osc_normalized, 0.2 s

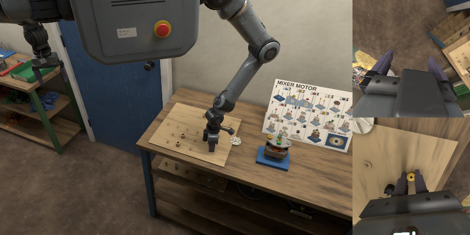R 66 -305 24, -2 -1 -100, -96 29 2, 22. L 318 388 385, 0 0 -100, 0 -100 0, 94. Base. Camera -754 51 995, 74 -16 -66, -22 -98 -1

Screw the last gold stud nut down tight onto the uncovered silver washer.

[-0.001, 0.001, 0.081, 0.000, 0.000, 0.007, 0.73, 0.000, 0.000, 0.000, 0.000, 0.000, 0.000, -1.00, 0.000, 0.000, 0.000]
